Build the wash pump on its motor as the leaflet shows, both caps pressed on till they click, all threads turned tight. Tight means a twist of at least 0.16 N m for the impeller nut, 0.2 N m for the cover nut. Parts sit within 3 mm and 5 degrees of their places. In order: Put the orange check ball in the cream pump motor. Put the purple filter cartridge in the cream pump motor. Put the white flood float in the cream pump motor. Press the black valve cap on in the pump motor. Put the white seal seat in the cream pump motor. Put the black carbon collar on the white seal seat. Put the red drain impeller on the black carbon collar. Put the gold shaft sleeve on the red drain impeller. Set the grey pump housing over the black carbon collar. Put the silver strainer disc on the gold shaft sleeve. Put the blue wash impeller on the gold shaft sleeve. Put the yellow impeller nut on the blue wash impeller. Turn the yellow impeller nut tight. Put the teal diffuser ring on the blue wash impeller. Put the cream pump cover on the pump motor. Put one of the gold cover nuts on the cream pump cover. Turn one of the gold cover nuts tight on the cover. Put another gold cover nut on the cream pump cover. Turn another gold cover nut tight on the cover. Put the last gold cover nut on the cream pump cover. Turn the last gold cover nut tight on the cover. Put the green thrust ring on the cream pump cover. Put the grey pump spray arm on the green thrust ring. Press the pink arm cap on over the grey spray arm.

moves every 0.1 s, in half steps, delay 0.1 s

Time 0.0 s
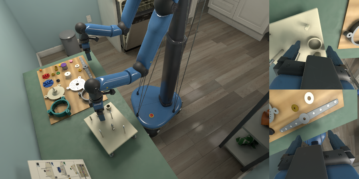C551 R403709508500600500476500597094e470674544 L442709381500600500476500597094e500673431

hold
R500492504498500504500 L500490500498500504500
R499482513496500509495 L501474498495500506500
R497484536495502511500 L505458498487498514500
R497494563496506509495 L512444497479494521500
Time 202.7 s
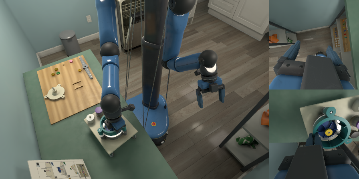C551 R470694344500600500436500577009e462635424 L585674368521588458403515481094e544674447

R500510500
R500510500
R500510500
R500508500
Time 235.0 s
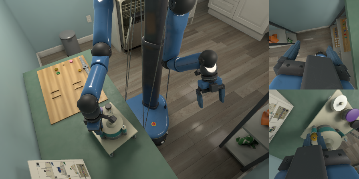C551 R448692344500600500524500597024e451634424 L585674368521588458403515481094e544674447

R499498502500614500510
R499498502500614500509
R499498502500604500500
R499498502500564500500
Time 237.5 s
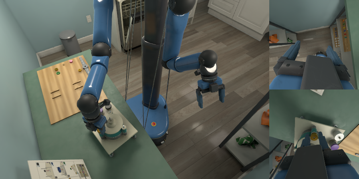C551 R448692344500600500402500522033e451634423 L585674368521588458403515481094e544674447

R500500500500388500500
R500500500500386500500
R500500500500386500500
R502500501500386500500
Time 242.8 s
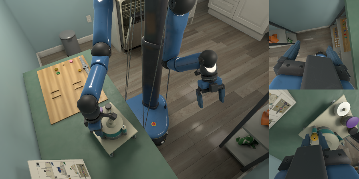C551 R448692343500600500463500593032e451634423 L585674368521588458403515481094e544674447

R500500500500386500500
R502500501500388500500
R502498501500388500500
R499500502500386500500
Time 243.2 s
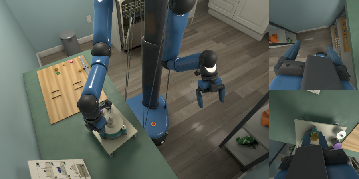C551 R448692343500600500402500522032e451634423 L585674368521588458403515481094e544674447

R499500502500386500500
R500500500500386500500
R500498500500386500500
R500498500500388500500
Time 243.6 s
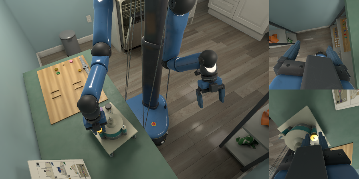C551 R448692343500600500420500440032e451634423 L585674368521588458403515481094e544674447

R500500500500388500500
R500500500498386499500
R500500500498386499500
R499500502500386500500
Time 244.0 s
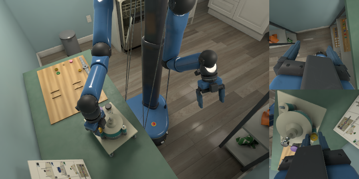C551 R448692343501600500484500401032e451634423 L585674368521588458403515481094e544674447

R500500500499386502500
R500500500499386502500
R502500501500386500480
R500498500500386500500
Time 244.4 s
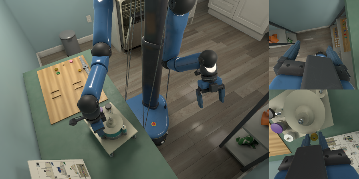C551 R448692343500600500565500424032e451634423 L585674368521588458403515481094e544674447

R500498500500402500500
R500500500500484500500
R500500500500570500500
R500500500500606500500
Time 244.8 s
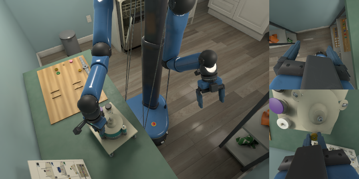C551 R448692344500600500575500434025e451634423 L585674368521588458403515481094e544674447

R500500500500612500500
R500498500500614500500
R500498500500614500500
R500498500500614500500
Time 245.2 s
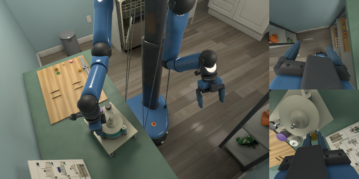C551 R448692344500600500499500400025e451634423 L585674368521588458403515481094e544674447

R500498500500614500500
R500498500500612500500
R501498498500612500500
R501498498500614500500
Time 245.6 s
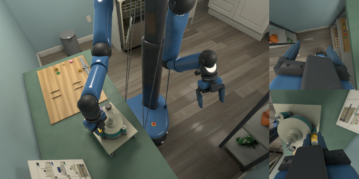C551 R448692344500600500423500436025e451634423 L585674368521588458403515481094e544674447

R501498498500614500500
R501498498500614500500
R501498498500614500500
R500498500500614500500
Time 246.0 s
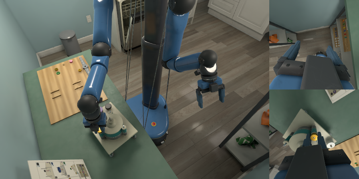C551 R448692344500600500402500518025e451634423 L585674368521588458403515481094e544674447

R500498500500614500500
R500498500500614500500
R500498500499612502500
R500498500499612502500
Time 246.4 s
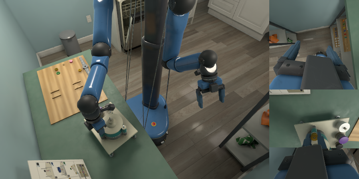C551 R448692344500600500449500586025e451634423 L585674368521588458403515481094e544674447

R500498500500614500500
R500498500500614500500
R500498500500614500500
R500498500500614500500
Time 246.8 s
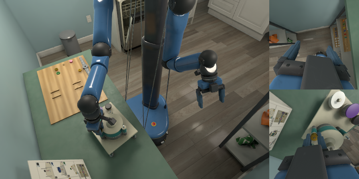C551 R448692344500600500543500590025e451634423 L585674368521588458403515481094e544674447

R500498500500614500510
R500498500500614500507
R500498500500604500500
R500498500500564500500
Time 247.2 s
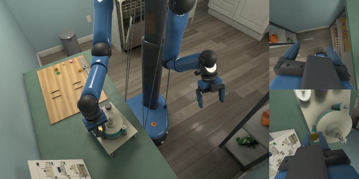C551 R448692343500600500593500538035e451634423 L585674368521588458403515481094e544674447

R500500500500522500500
hold
hold
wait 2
R499500502500452500500
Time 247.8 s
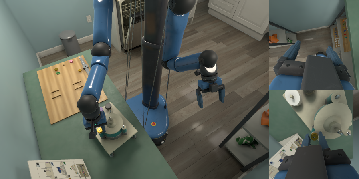C551 R448692343500600500596500529032e451634423 L585674368521588458403515481094e544674447

R499500502500404500500
R500500500500388500500
R500500500500388500500
R500498500500388500500
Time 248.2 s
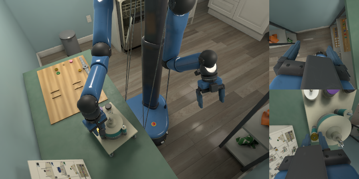C551 R448692343500600500556500583032e451634423 L585674368521588458403515481094e544674447

R502498501500386500500
R502500501500386500500
R499500502500386500500
R499500502500386500500
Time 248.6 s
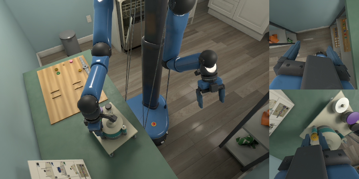C551 R448692343500600500474500596032e451634423 L585674368521588458403515481094e544674447

R500500500500388500500
R500500500500388500500
R500498500500386500500
R500500500500386500500
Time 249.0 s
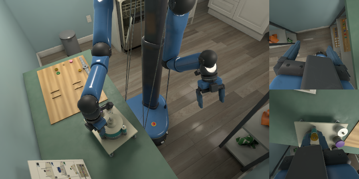C551 R448692343500600500409500542032e451634423 L585674368521588458403515481094e544674447

R500500500500388500500
R500498500500388500500
R500498500500386500500
R500500500500386500500
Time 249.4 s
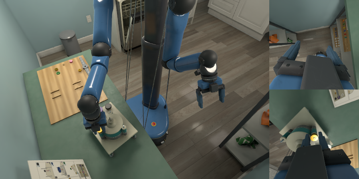C551 R448692343500600500409500459032e451634423 L585674368521588458403515481094e544674447

R499500502500386500500
R499500502500388500500
R500500500500388500500
R500500500500386500500
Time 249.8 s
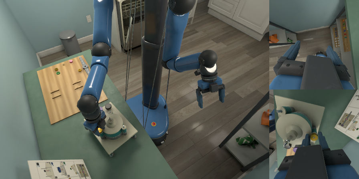C551 R448692344500600500472500404032e451634423 L585674368521588458403515481094e544674447

R502500501500386500500
R502500501500386500500
R500500500500388500480
R500498500498388499500
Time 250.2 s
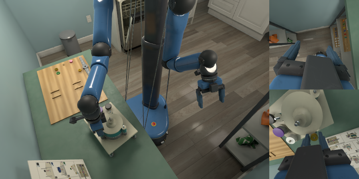C551 R448692343500600500564500423032e451634423 L585674368521588458403515481094e544674447

R499500502498402499500
R499500502500482500500
R500500500500568500500
R500500500500608500500
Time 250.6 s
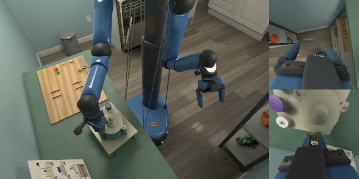C551 R448692344500600500582500442025e451634424 L585674368521588458403515481094e544674447

R500500500500614500500
R500500500500614500500
R500500500500614500500
R500500500500614500500
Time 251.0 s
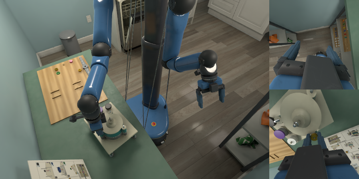C551 R448692344500600500509500400025e451635424 L585674368521588458403515481094e544674447

R500500500500614500500
R500500500500612500500
R500500500500612500500
R500500500501614498500
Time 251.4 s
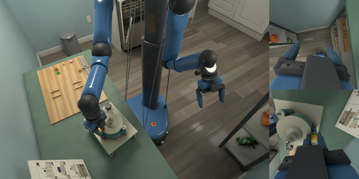C551 R448692344500600500423500437025e451635424 L585674368521588458403515481094e544674447

R500500500501614498500
R500500500500614500500
R500500500500614500500
R500500500500614500500
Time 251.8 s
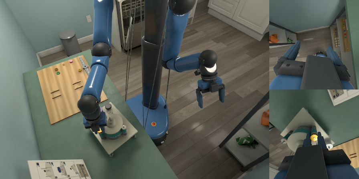C551 R448692344500600500400500508025e451634424 L585674368521588458403515481094e544674447

R500500500500614500500
R500498500500614500500
R500498500500612500500
R500498500500612500500
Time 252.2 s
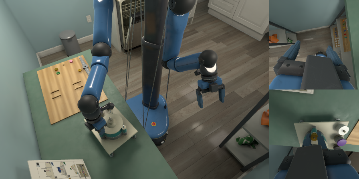C551 R448692344500600500441500581025e451634424 L585674368521588458403515481094e544674447

R500498500500614500500
R500498500500614500500
R500498500500614500500
R500498500500614500500
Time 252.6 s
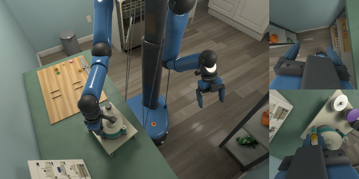C551 R448693344500600500524500597025e451634424 L585674368521588458403515481094e544674447

R500498500500614500510
R500498500500614500507
R500498500500606500500
R500498500500566500500
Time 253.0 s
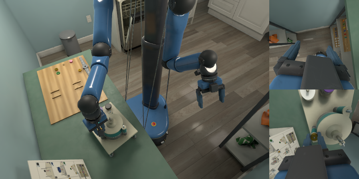C551 R448693344500600500589500545026e451634423 L585674368521588458403515481094e544674447

hold
hold
hold
hold
hold
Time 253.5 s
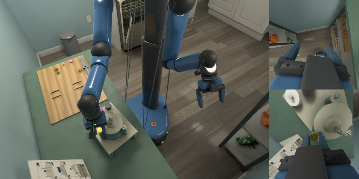C551 R448692343500600500596500528032e451634423 L585674368521588458403515481094e544674447

R500500500500452500500
R500500500500404500500
R500500500500388500500
R500500500500388500500
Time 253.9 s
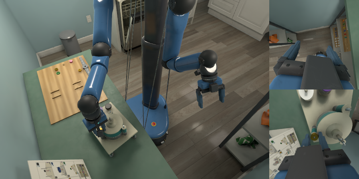C551 R448692343500600500566500575032e451634423 L585674368521588458403515481094e544674447

R499500502500386500500
R499498502500386500500
R500500500500386500500
R500500500500386500500
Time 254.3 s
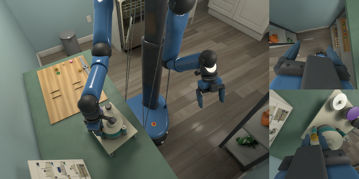C551 R448693343500600500485500599032e451634423 L585674368521588458403515481094e544674447

R500500500500386500500
R500500500500386500500
R500498500500388500500
R500498500500388500500
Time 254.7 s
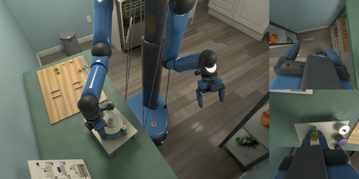C551 R448693343500600500415500552032e451634423 L585674368521588458403515481094e544674447

R500500500500386500500
R501500503500386500500
R501500503500386500500
R500500500500386500500
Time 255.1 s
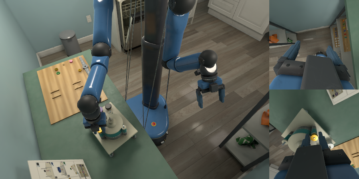C551 R448693344500600500405500468032e451634424 L585674368521588458403515481094e544674447

R500498500499388502500
R500498500499388502500
R500500500500386500500
R500500500500386500500
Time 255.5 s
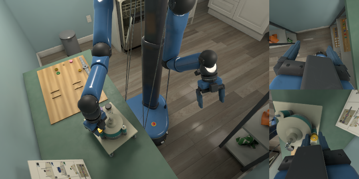C551 R448693343500600500462500407032e451634423 L585674368521588458403515481094e544674447

R500500500500386500500
R500500500500386500500
R500500500500386500500
R499500502500388500480
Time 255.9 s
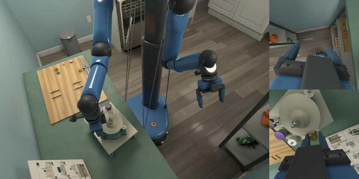C551 R448693343500600500547500412032e451634423 L585674368521588458403515481094e544674447

R499500502500388500500
R500500500500402500500
R500500500500482500500
R500498500500568500500
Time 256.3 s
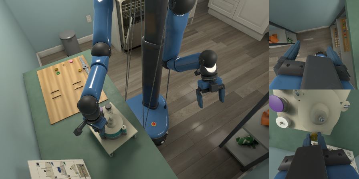C551 R448693343500600500586500449025e451634423 L585674368521588458403515481094e544674447

R500498500500606500500
R502498501499614502500
R502498501499614502500
R502498501500614500500
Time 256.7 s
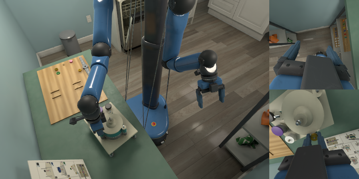C551 R448693344500600500520500402025e451634424 L585674368521588458403515481094e544674447

R502498501500614500500
R501498498500612500500
R501498498498612499500
R501498498498614499500
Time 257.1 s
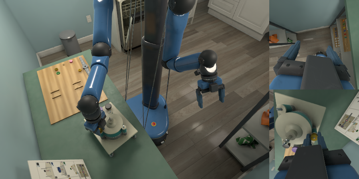C551 R448693344500600500439500421025e451634424 L585674368521588458403515481094e544674447

R501498498500614500500
R501498498500614500500
R501498498498614499500
R501498498498614499500
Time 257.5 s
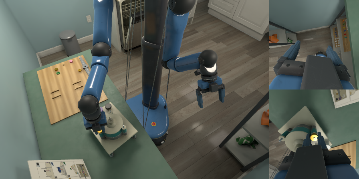C551 R448693344500600500400500496025e451634424 L585674368521588458403515481094e544674447

R501498498500614500500
R500498500500614500500
R500498500500612500500
R500498500500612500500
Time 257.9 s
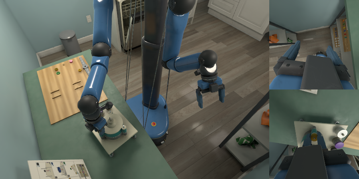C551 R448693343500600500432500574024e451634423 L585674368521588458403515481094e544674447

R500498500500614500500
R500498500500614500500
R502498501500614500500
R501498498500614500500
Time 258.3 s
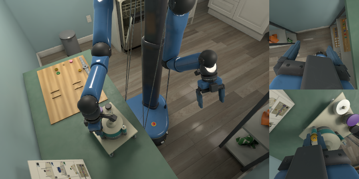C551 R448693344500600500523500597023e451634423 L585674368521588458403515481094e544674447

R501498498500614500500
R501498498500614500510
R501498498500614500509
R501498498500606500500
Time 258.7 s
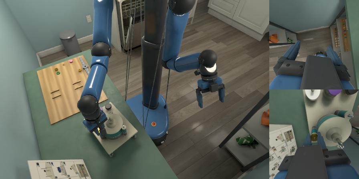C551 R448693344500600500584500554029e451634423 L585674368521588458403515481094e544674447

R500498500500564500500
R499500502500522500500
hold
hold
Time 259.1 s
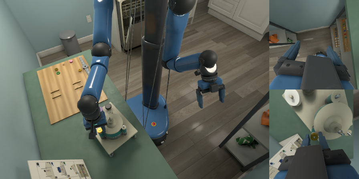C551 R448693343500600500596500528032e451634423 L585674368521588458403515481094e544674447

hold
hold
R502500501500458500500
R502500501500416500500
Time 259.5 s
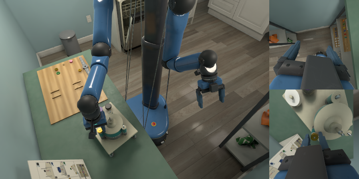C551 R448693343500600500592500540032e451634423 L585674368521588458403515481094e544674447

R500500500500402500500
R500498500500400500500
R500498500500400500500
R500500500500400500500
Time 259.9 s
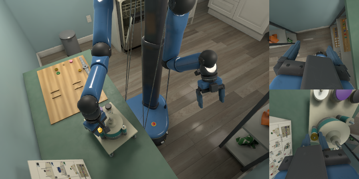C551 R448693343500600500530500595032e451634423 L585674368521588458403515481094e544674447

R500500500500402500500
R499500502500402500500
R499500502500400500500
R500500500500400500479
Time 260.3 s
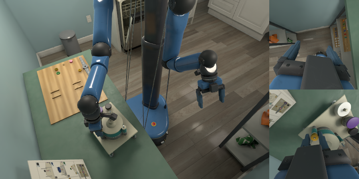C551 R448693343500600500465500594032e451634423 L585674368521588458403515481094e544674447

R500498500500400500500
R500498500500408500500
R500500500500444500500
R500500500500486500500
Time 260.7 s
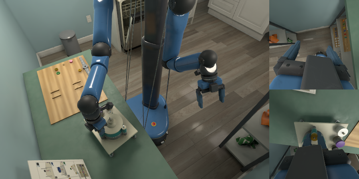C551 R448693343500600500417500556024e451634423 L585674368521588458403515481094e544674447

R500500500500534500500
R500500500500570500500
R502500501500584500500
R502500501500586500500
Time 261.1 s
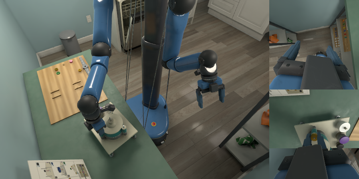C551 R448693343500600500447500585023e451634423 L585674368521588458403515481094e544674447

R502500501500586500500
R502500501500586500500
R502500501500586500500
R503500499500586500500
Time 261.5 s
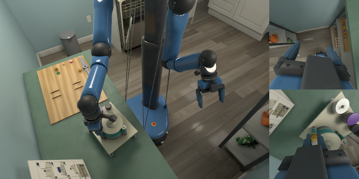C551 R448693344500600500518500598023e451634423 L585674368521588458403515481094e544674447

R503500499500588500500
R501500498500588500500
R501500498500586500500
R501500498500582500500
